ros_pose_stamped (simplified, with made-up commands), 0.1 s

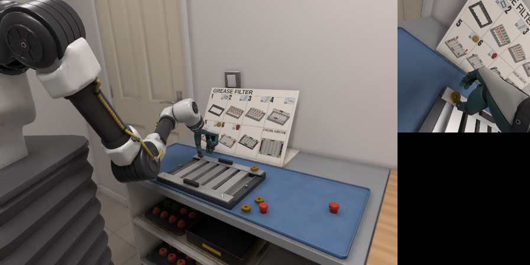R 539 -357 899, 0 0 -100, 86 -51 0, 36, tips 12 21 125, 24 72 126, 7 72 125, -10 40 65, -21 39 59. Base. Camera -397 -511 1284, 94 18 -30, 16 -98 -7
pose: {position: {x: 0.5387, y: -0.3568, z: 0.8992}, orientation: {x: -0.870, y: -0.494, z: 0.001, w: 0.002}}
gripper: {position: 0.0359}
thumb: {thumb_x: 0.0124, thumb_y: 0.0208, thumb_z: 0.1246}
index: {index_x: 0.0236, index_y: 0.0717, index_z: 0.1256}
middle: {middle_x: 0.0066, middle_y: 0.0716, middle_z: 0.1251}
ring: {ring_x: -0.0096, ring_y: 0.0401, ring_z: 0.0655}
little: {little_x: -0.0214, little_y: 0.0388, little_z: 0.0594}
base: {forward: 0.0000, left: 0.0000, turn_left: 0.000}

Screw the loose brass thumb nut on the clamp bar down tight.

pose: {position: {x: 0.5478, y: -0.3340, z: 0.9007}, orientation: {x: -0.870, y: -0.494, z: -0.005, w: -0.009}}
gripper: {position: 0.0338}
thumb: {thumb_x: 0.0159, thumb_y: 0.0225, thumb_z: 0.1244}
index: {index_x: 0.0232, index_y: 0.0715, index_z: 0.1254}
middle: {middle_x: 0.0065, middle_y: 0.0712, middle_z: 0.1251}
ring: {ring_x: -0.0097, ring_y: 0.0402, ring_z: 0.0653}
little: {little_x: -0.0209, little_y: 0.0388, little_z: 0.0586}
base: {forward: -0.0001, left: -0.0001, turn_left: -0.001}
